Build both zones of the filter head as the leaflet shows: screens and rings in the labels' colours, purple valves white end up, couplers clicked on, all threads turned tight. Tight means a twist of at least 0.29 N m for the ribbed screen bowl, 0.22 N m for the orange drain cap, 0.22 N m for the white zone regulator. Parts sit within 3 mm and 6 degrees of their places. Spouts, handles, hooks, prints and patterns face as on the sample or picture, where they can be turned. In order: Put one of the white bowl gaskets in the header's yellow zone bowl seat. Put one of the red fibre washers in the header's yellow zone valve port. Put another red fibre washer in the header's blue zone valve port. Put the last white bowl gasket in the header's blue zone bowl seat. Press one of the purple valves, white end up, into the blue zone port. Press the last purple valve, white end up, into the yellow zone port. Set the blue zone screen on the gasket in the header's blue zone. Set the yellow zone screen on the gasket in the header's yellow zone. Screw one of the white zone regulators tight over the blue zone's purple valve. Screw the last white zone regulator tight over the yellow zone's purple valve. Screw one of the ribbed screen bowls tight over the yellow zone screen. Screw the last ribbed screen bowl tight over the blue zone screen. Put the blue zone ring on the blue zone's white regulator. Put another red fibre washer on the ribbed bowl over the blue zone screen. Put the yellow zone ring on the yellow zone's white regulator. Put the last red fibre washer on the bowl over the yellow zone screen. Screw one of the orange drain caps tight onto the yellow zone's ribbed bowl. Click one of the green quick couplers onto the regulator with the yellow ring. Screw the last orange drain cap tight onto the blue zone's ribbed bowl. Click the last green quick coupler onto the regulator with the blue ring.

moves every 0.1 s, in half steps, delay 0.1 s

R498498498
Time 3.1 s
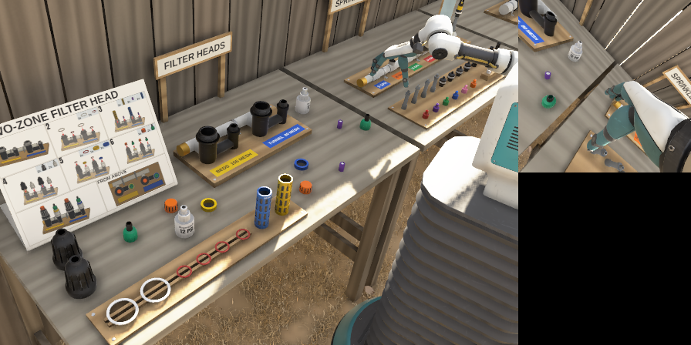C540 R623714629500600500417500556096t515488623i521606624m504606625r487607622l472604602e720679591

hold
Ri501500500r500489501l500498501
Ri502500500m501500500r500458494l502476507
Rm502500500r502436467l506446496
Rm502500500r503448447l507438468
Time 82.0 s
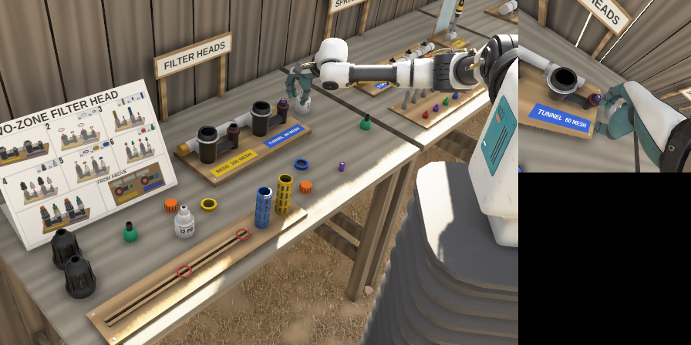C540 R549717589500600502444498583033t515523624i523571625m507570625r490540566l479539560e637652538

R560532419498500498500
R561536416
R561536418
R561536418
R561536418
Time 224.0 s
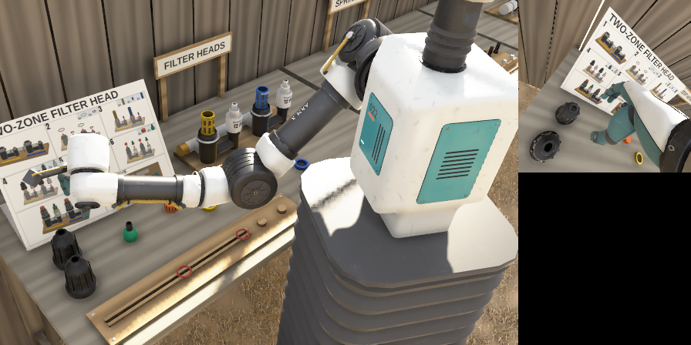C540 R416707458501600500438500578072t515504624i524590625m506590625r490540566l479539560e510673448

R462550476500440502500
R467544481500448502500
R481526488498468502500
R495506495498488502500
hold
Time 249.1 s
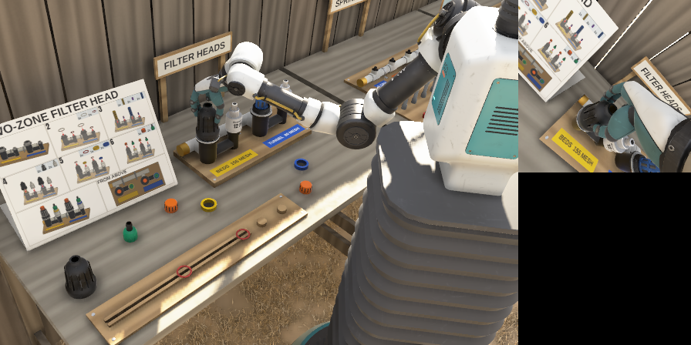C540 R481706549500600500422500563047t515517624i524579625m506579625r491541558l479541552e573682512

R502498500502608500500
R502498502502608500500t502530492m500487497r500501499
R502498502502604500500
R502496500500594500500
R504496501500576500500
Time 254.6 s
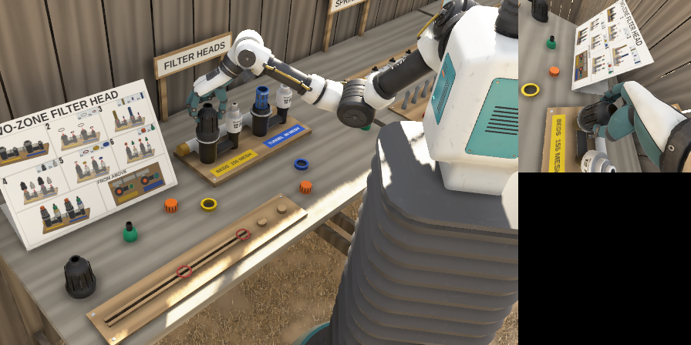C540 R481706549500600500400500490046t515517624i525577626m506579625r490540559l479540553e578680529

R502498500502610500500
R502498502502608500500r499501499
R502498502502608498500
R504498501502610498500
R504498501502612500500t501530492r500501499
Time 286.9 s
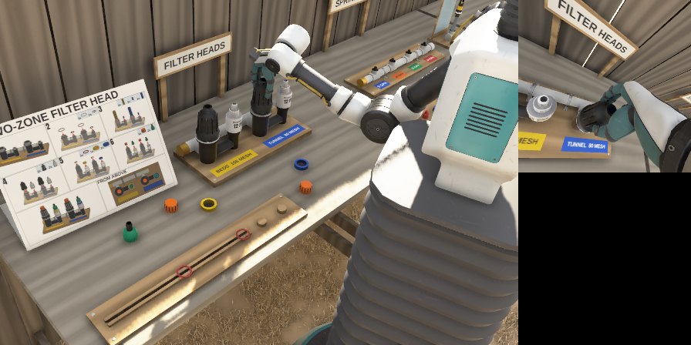C540 R519705586499600499461500592047t516516624i524578625m506578625r490543556l478542550e592681519

R503502495500610500500
R503502497502606500500
R503502497500602498500
R503500495500590498500t501531492i498483497
R503500497500574498500
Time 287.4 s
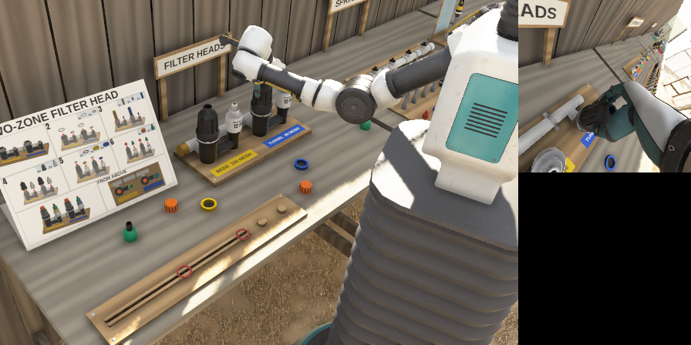C540 R519705586499600500553500585047t516516624i524578625m506578625r490543556l478542550e574668519

R503500497500562500500
R503500495500556500500
R505500495500536500500
hold
hold
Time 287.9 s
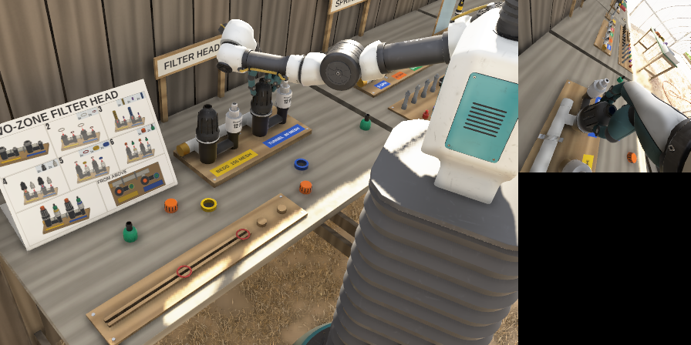C540 R519705586500600501585500553047t515516624i524577625m507578625r490543556l478542550e563649525

R501496496500500500500
hold
Rt504531492
hold
Rt504528493i498485497m499487497
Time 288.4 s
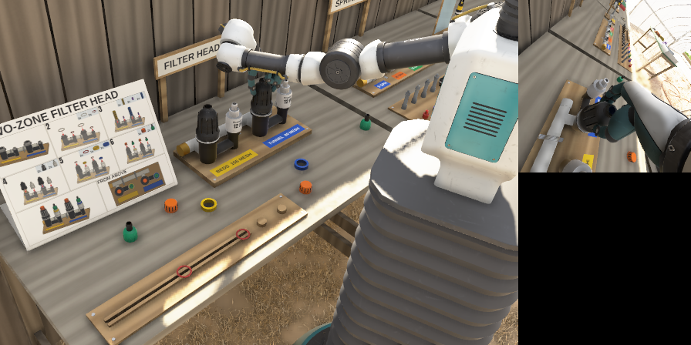C540 R518705586500600501585500553047t515516624i524578625m507578625r490543556l478542550e563649526

R503498497500494500500t501513498i499493499m500494499
R503500497500484500500t499500500i500501500m500501500
R503500495500464500500t499498500i500503500m501503500
R503500495500442500500t499496500i500504500m501505500
R503500497500428498500t499495500i500505500m500505500r500499502l500499501
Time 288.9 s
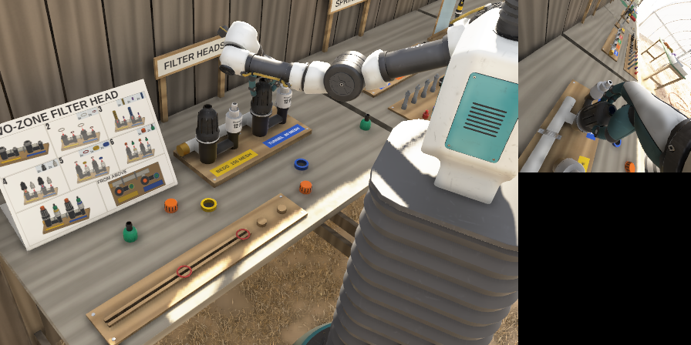C540 R519705586500600500569500573053t515513624i524581625m507581625r490543556l478542550e568660522

R502496498500414500500t499496500i500503500m500503500r500498506l501498505
R499494496500402500500t500499500i500501500m499500500r500499505l500498504
R501496496500394500500t500501500i500499500r500499503l501499506
R502496498500392500500r500498504
R502496500500392500500i500499500m500499500l501499504
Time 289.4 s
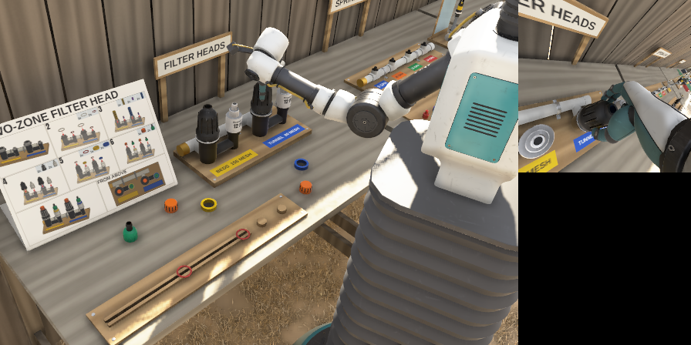C540 R519705585500600499495501600058t515510624i524583625m506583625r490541561l478540556e582675516

R502496498500392500500t500501500l500500502
R502496498500392502500r500500502
R502494498500392502500
R502494498500392500500r500501501l501500501
R501496496500390500500r500501501
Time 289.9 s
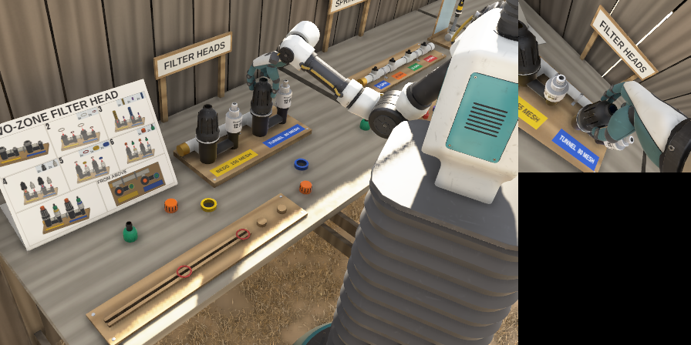C540 R519705585500600501414500550057t515511624i524583626m506582625r490539565l478539559e598682526

R501496496498392500500
R502494498498392500500
R502494500498394500500
R502494500498396500500
R502494498498412500500
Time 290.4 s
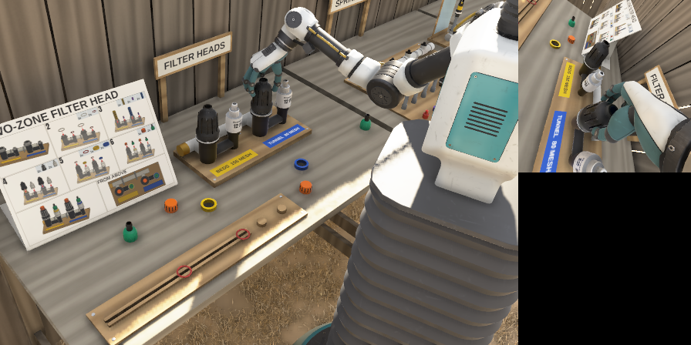C540 R519705585500600501410500456057t515511624i524583626m506582625r490540566l479539560e598671544

R501494496498434500500
R501494496500448498500
R502494498502450500500
R503494497500458500500
R503494495500476500500
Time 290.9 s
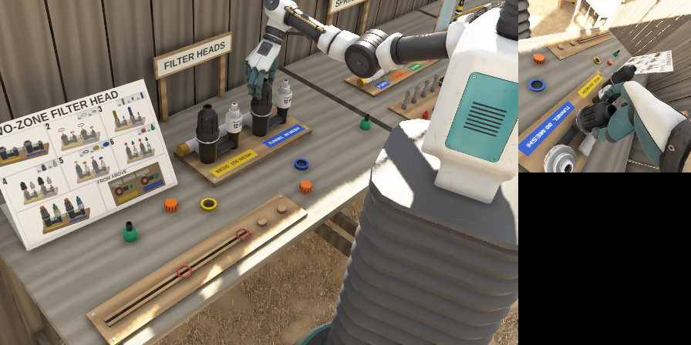C540 R519705586499600500449500414057t515511624i524583626m506582625r490540566l479539560e582653549

hold
hold
hold
R504496499500506500500t500505500i500495500m500495500
R502496500500512500500
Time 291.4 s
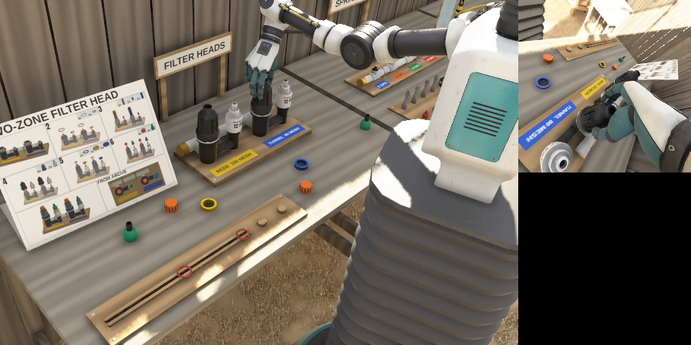C540 R519705585500600500454500411056t515511624i524582626m506582625r490540566l479539560e578648550

R502498498500514500500t500505500i500495500m500495500
R503498497500516500500t500501500i500499500m500499500
R503496497502534500500t501512499i499495500m500495499r500500499l500500498
R502498498502554500500t502523496i499489498m500489497r500500497
R502498498500562500500t503530493i498485497m500485496l501500497
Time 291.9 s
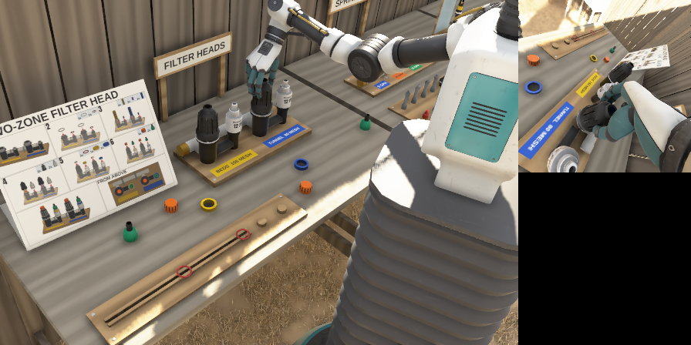C540 R519705586500600501436501423049t514515624i524579626m506580625r490540565l479539559e585656549

R502498498500576500500i498485497m500485496r500500497
R501498496500592500500t504530492i498483497m499483495r500500497l501500497
R501498496500604502500
R500498498500608502500r500500497l500500498
R500498498500608500500m500483496r500500497l500500498
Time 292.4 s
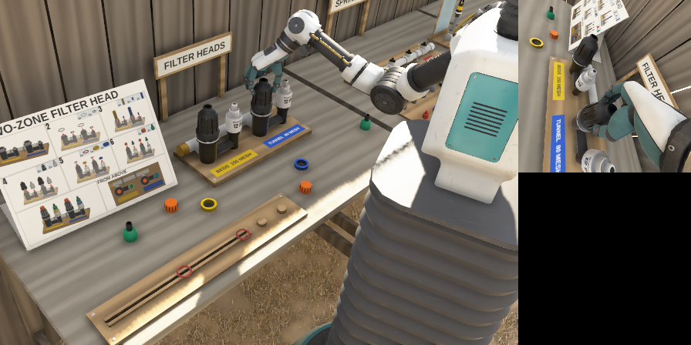C540 R519705586500600500400500493047t515517624i524579625m506579625r490540561l479539555e601674542

R500498498500610500500
R500498498502610500500m500484496r500501498l500501498
R500498500502608498500
R502498500502608498500
R502498500502608500500t501530492r500501499l500501499
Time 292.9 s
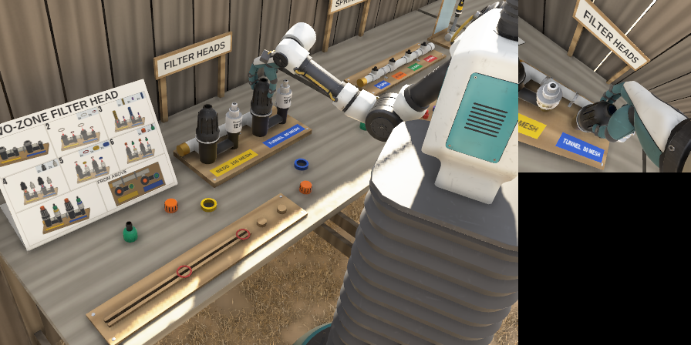C540 R519705585500600499441501581047t516516624i524578625m506578625r490541558l479540553e596682522

R502498500502608500500
R502498500500610498500
R502498502500606498500r499501499l500501499
R504498501502606500500
R504496499502594500500
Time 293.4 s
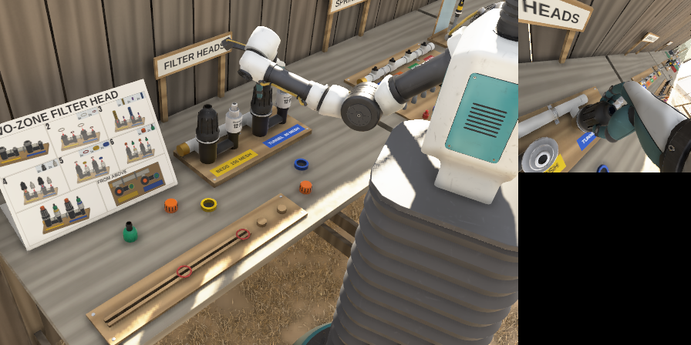C540 R518705586500600499534501594047t516515624i524577625m506577625r490542557l478542551e578672517

R504496499500574500500
R504496499500558500500
R504496499500554500500
R506496499500544500500
hold
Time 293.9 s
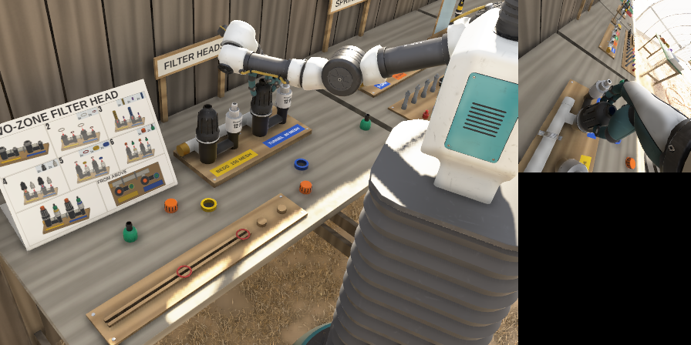C540 R518705586500600500583500556047t515515624i524577625m506577625r490542556l478542551e564652525

R505496497500506500500
hold
hold
R503496497
hold
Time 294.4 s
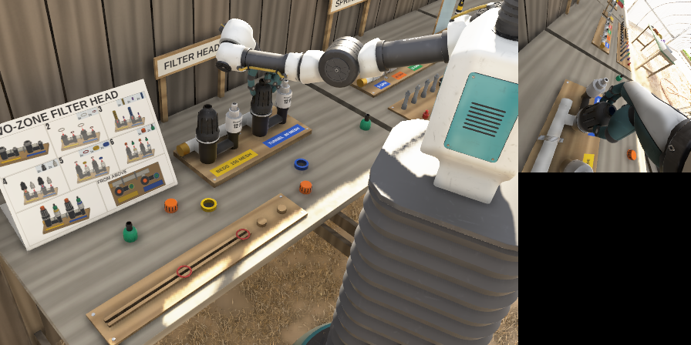C540 R519705586500600500586500551047t515515624i524577625m506577625r490542556l478542551e562648526

hold
hold
R505496497500490500500t501521497i499490499m500491498r500501500
R506496499500476500500t500505500i500498500m500498500r500501500
R504496499500456500500t499499500i500502500m500502500r500499500
R503498497500438500500t499497500i500504500m500504500r500499500
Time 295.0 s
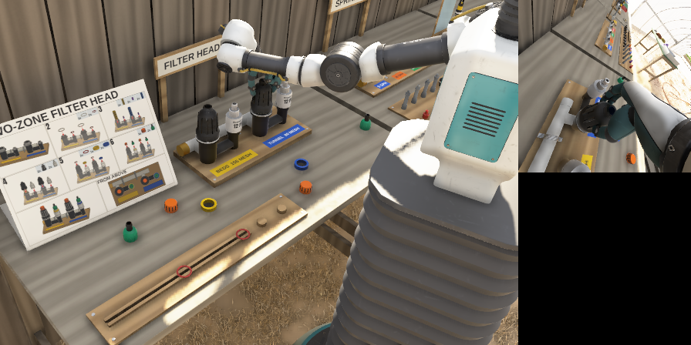C540 R519705586500600500582500557048t516514625i524577626m506577625r490542556l478542551e564652525

R502498498500428500500t499496500i500506500m500506500r500499501l500500501
R502498498500414500500i500504500m500504500r500499504l501498503
R499498496500400500500t499499500l501497504
R501498496500394502500t500501500r500499507l500499503
R501496496500390502500t500502500l500500502
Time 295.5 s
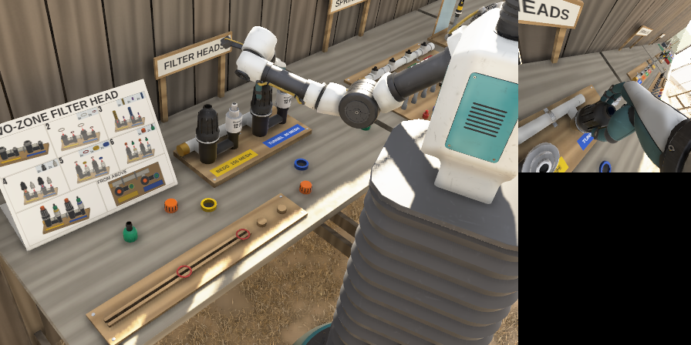C540 R519705586501600499525500597059t515509625i524583626m506583625r490541559l478540554e578672517

R502496498500390500500r500500504l500500502
R500496498500392500500r500500502
R500496498500392502500r500500502l500500502
R502496498500392502500
R502496498500390500500l500500502
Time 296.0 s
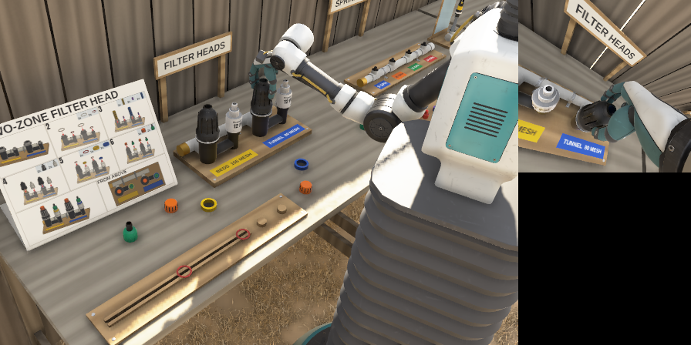C540 R519705586501600500432500573057t515511625i524583626m506583625r490540565l478540557e596682523

R501496496498390500500
R501496496498392500500l501500501
R502494498498392500500l501500501
R502496498498392500500
R502494498498396500500l500499501
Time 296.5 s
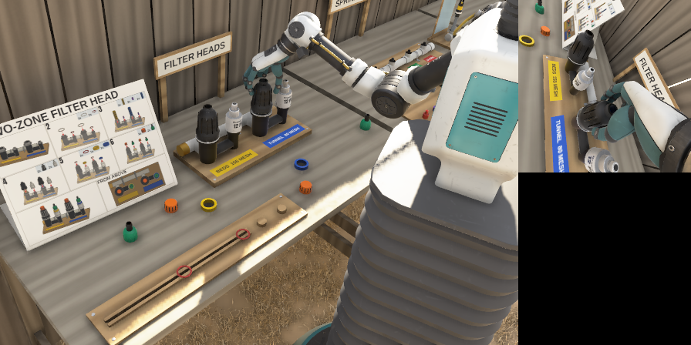C540 R519706586501600501402501482057t515511625i524583626m506583625r490540566l479540559e601674542

R502494498498414500500m501499500
R502494498498436500500
R503496495500450500500
R501494496500454500500
R502494498500458500500
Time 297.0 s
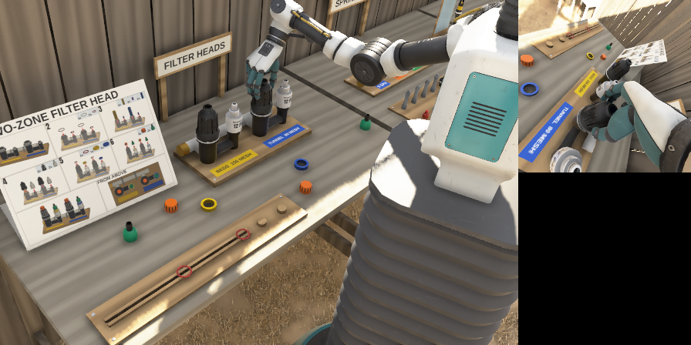C540 R519706586500600500438500421057t515511625i524583626m507582625r490540566l478539560e585657549

R502494498500476500500
R503496495
hold
hold
R505496497500506500500t500504500i499495500m500495500
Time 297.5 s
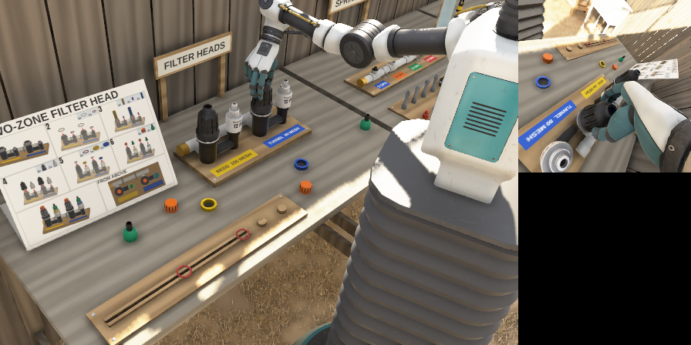C540 R519705586500600500455500411057t515511625i524583626m507582625r490540566l478539560e578647550

R505496495500510500500
R505496495500512500500t500504500i500495500m500499500
R503496497502518500500t500504500i500495500
R503496497502536500500t500504500i500499500
R502496498500554500500t500504500
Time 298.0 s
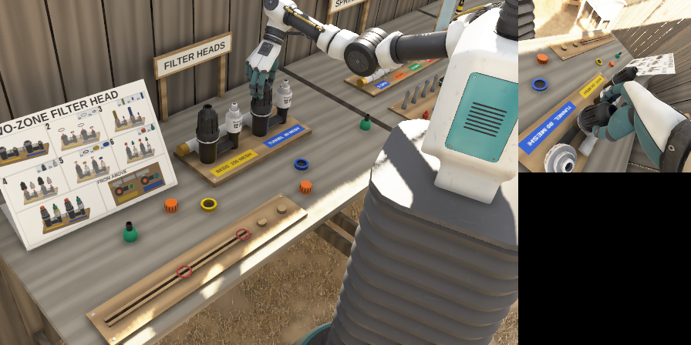C540 R519705585500600500444500417050t515515625i524578626m507581626r490540566l478539560e585657549

R502496498500564500500t501510499i499494499m499494499r500500499l501500499
R502498498500578500500t502520496i498487498m499488497r500500497l501500497
R500498498500596500500t503528492i498482496m499483495
R500498500500606500500r500500497l501500497
R500498500502608502500t501526493m500484496r500500497l501500497
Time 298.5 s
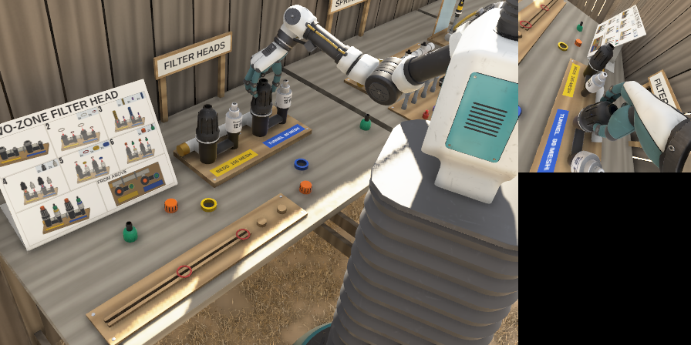C540 R519705585501600500406501466046t516519624i524578625m506581625r490540564l479539558e599671544

R502496500502610500500i498483497r500500497
R502496502502610500500r500500497l500500498
R503498503502610500500r500500497l500500498
R505496503502608498500
R505496503502608498500r500501498l500501498
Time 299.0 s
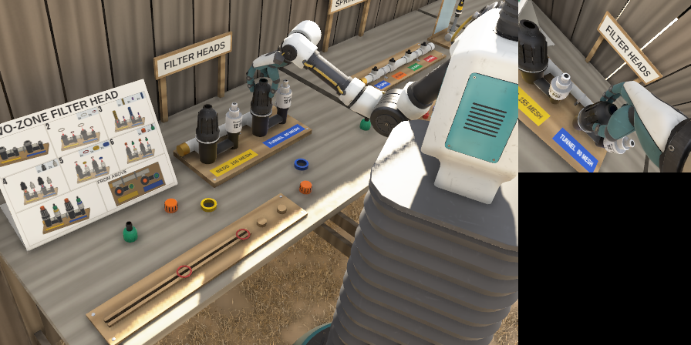C540 R519706585499600499427500568046t517518624i525578625m507580625r490539559l479539554e596682522

R505498503502610498500
R506498501502610498500t497527493r500501498
R508496500501608496500
R508496500501606496500m499486497r500501499l500501499
R508498500499606496500
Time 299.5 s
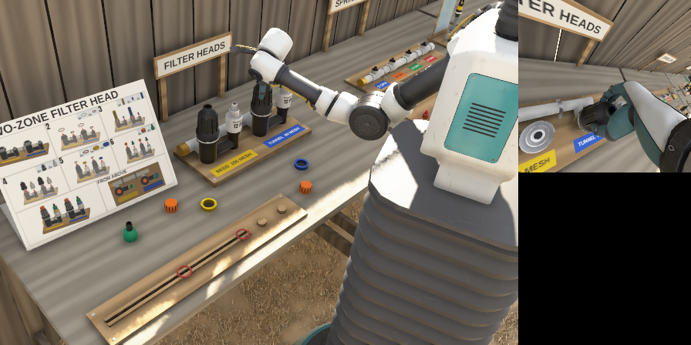C540 R518706585499600499507501600046t518517624i525577625m507579625r490540557l479540552e582676516

R510496498499594496500
R510496498499576496500t497530492i498486497m500488497r499501499l500501499
R509496496499560496500
R509496496499556496500
R511496493499540496500
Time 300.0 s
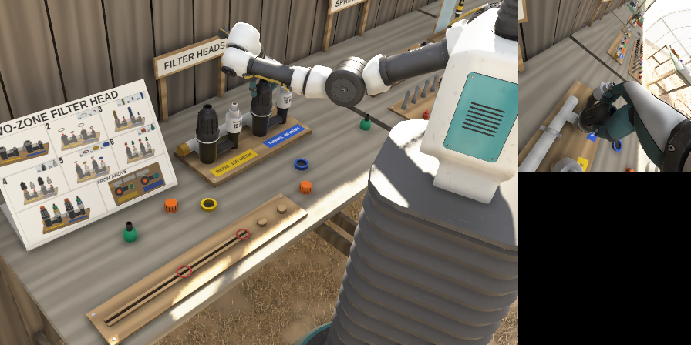C540 R518706586499600500575501566046t515516624i525575625m507578625r490542556l478542551e567657523

hold
R511496493498504498500
hold
Rt501530493i497488498r500501500
R503494495500500500500
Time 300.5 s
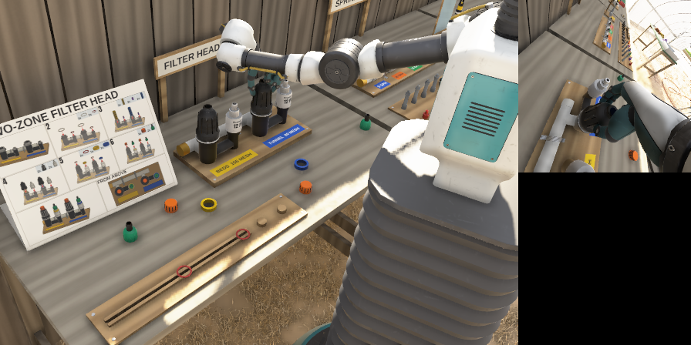C540 R518706586499600500586501552046t514516624i525575625m507578625r490542556l478542551e563649526

hold
Rt502531492
R505496495
hold
R503496495500500500500
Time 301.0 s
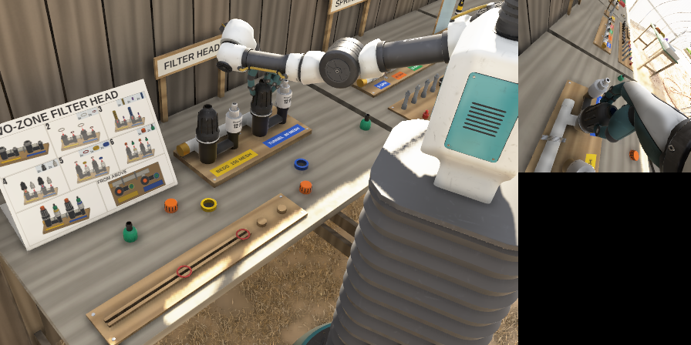C540 R518706587498600501586501551046t514516624i524576625m507578625r490543556l478542550e563648526

hold
hold
hold
R502496498500500500500t504530492i498487497
hold
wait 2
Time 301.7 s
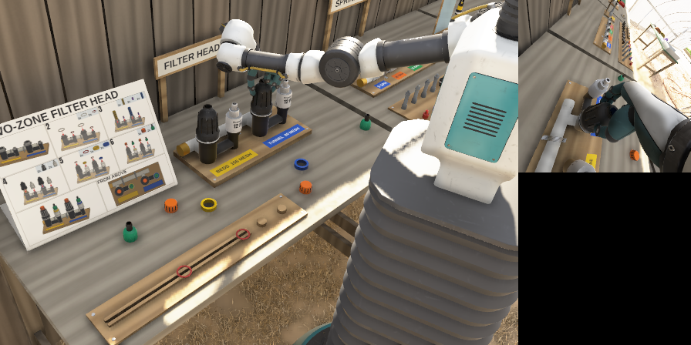C540 R518706587498600501586501551046t514517624i524576625m507579625r490543556l478542550e562648526

R507496494497490495500t502521496i499490499m500491498
R511496493497478495500t501506500i500497500m500497500
R509496494499458496500t499499500i500501500m500501500
R509496494500440498500t497497500i500503500m500504500
R506496492500428498500t497495499i500506500m500506500
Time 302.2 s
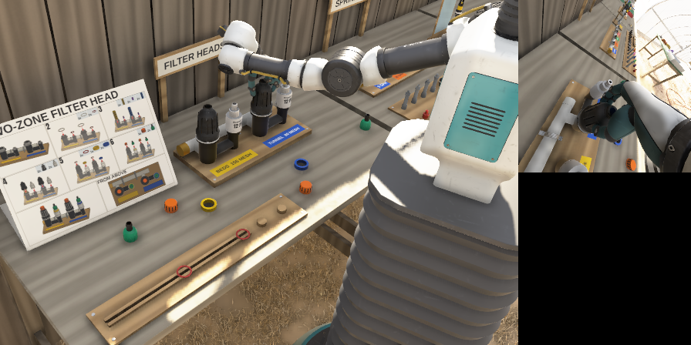C540 R518706586500600500576500565049t517514625i524576626m507578625r490543556l478542550e566655524

R505498493502414498500m500504500r500498503l500499501
R501498496502400500500t498499500m499500500r500498506l501498505
R501498496500392500500t500501500m500499500r500499505l501497505
R501498496500390500500r500500503l501499506
R501498496502390500500t501502500r500500502
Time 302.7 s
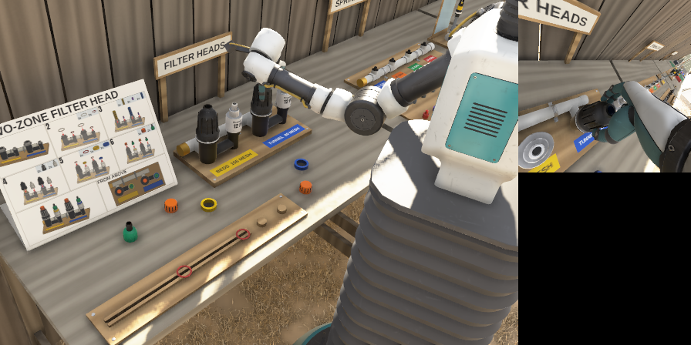C540 R519706586501600500494500600057t514510624i524582626m506582625r490541561l479539555e586678516

R502496498502392500500r500500502l500500503
R502496498500392500500r500500502
R501496496498392500500r500500502l500500502
R501496496498390500500i499499500r500500502
R501496496498390502500r500500502
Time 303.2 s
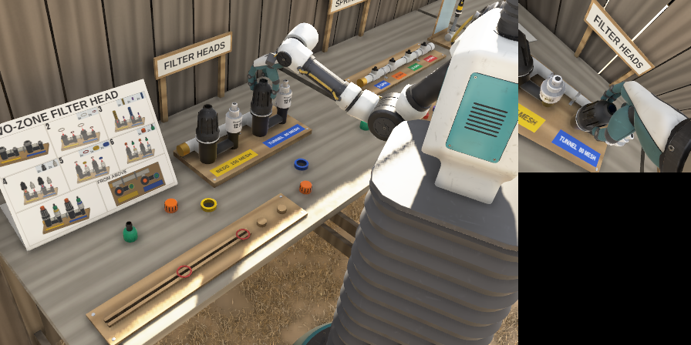C540 R519706586501600502418500558056t515511624i524583626m507582625r490541564l478539559e599682525

R501496496498392500500
R503496497498392500500
R503496497498394500500
R503496497498396500500
R502494498498412500500
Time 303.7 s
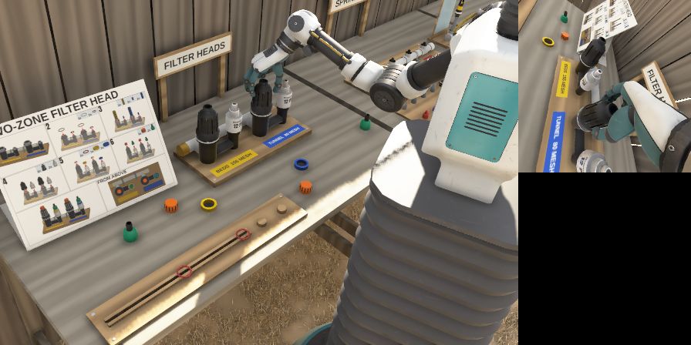C540 R519706585499600502407500462056t515511624i523582626m507583625r490541566l478539560e599671544

R502494498498434500500m500499500
R503494495500446500500
R503494495500450500500
R503496497500462500500
R503494495500480500500
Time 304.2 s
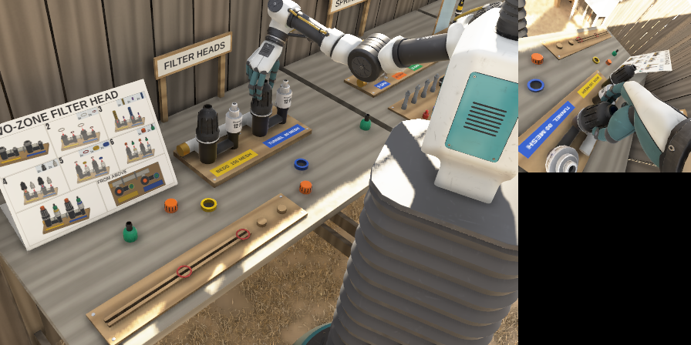C540 R520706585498600500448499415056t515511624i523582626m507582625r490541566l478539560e583654549

R503496495
hold
hold
R500496498502506498500t500505500i500495500m500495500
R500496498502510498500
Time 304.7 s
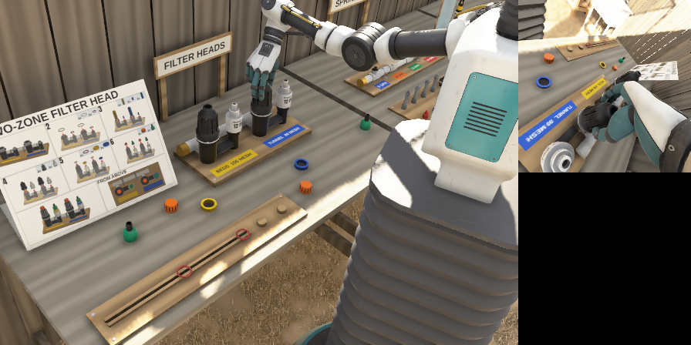C540 R520706585498600499456499410056t515511624i523582626m507582625r490541566l478539560e580649550

R500496498502514500500t500505500i500495500m499500500
R502496500500518500500t501504500i500498500m499498499
R502496500500534498500t501516498i499493499m499492498r500500498l501500498
R502496498500554498500t503526495i499486498m500485497r500500497
R502496498500562500500t503529493i498484497m500484496l501500497
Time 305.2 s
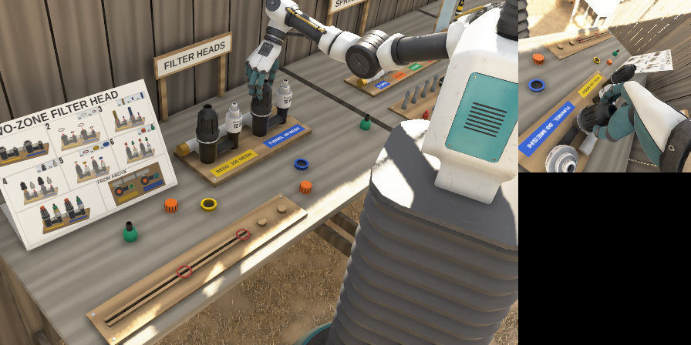C540 R519706586500600500441500419049t515516624i524579626m506581625r490541565l479539560e584655549

R502498498502574500500t503529493i498482497m500483496r500500497
R500498498502590498500r500500497l501500497
R500498498500602500500
R500498500500606500500t502529492m500484496r500500497l500500498
R502498500502610500500t502530492l500500498
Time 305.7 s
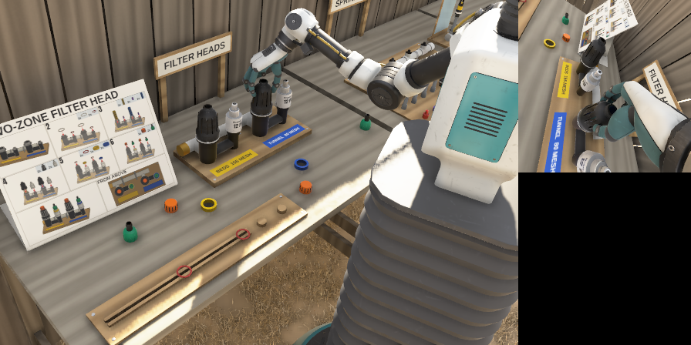C540 R519706585500600500400500490047t515517624i524578626m506579625r490540561l479540555e602676539

R500498500502610500500
R500498500500610500500r500501497l500501498
R500498502500608498500
R502498502502608498500
R502498502502608498500t501530492m500485496r499501499l500501499
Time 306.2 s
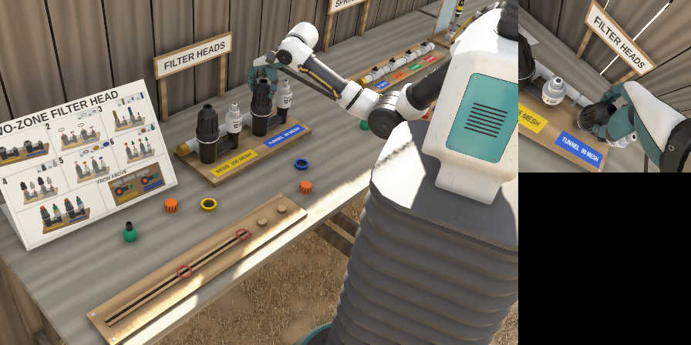C540 R519706585500600498431501572047t516516624i524578626m506579625r490541557l479540552e596682523

R502498502502608498500
R502498502502608498500
R502498502502608498500
R504498501500606500500
R504496499500594500500
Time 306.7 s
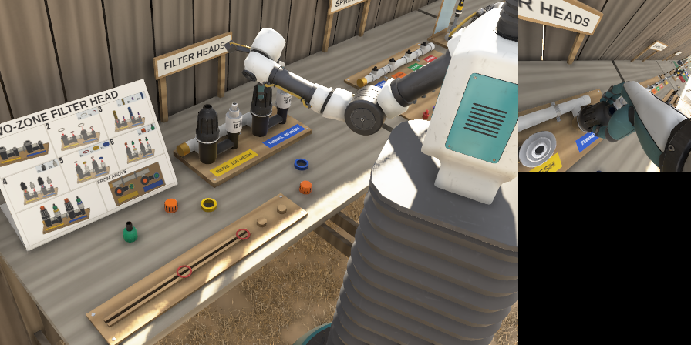C540 R518706586500600499523501597047t515515624i524577626m507578625r490542556l478541552e578672517

R504496499500574498500i498486497m500487497r500501499
R504496499500558498500
R504498499500554500500
R504496499500546500500
R504496499500526500500
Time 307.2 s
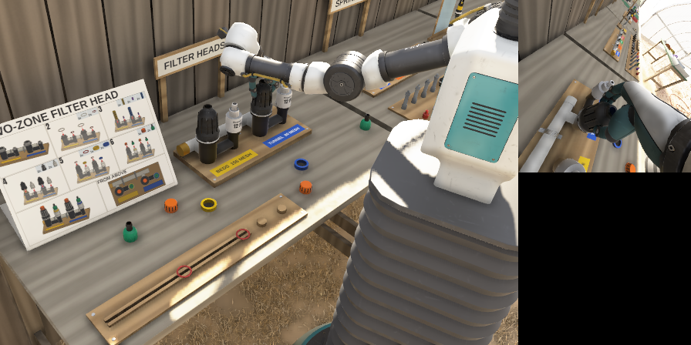C540 R518706586500600500579500562047t513515624i524577625m507578625r490543556l478541551e565653524

Rt504532492
hold
hold
R503496497500490502500t503521496i498490498m500491498
R503496497500478500500t501505500i500498500m500498500
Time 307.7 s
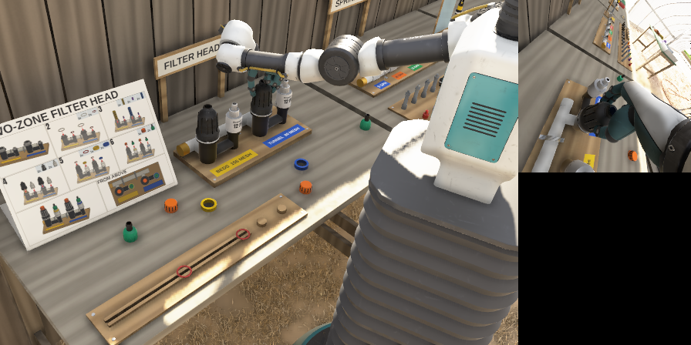C540 R518706586500600500585500553047t513515624i524577625m507578625r490543556l478541551e563649526

R503498497498458500500t499499500i500501500m500502500
R504498499498440500500t498497500i500503500m500504500
R503498497500428500500t499495500i500505500m500506500r500500501l500500501
R501496496500414502500i500505500m500504500r500500503
R501496496500400502500t500499500i500502500m500501500r500499504l501498505
